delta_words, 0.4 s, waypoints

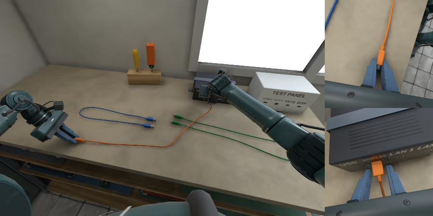R 225 440 560, 14 76 63, 98 0 -21, 31. L -341 469 342, 50 87 -3, -5 0 -100, 11. Base. Head 13 42. Camera 485, 0 67 74, 100 0 0

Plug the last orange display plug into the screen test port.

R left 1 up 8 near 6 L up 9 tipaway 0 close 11 B500500500
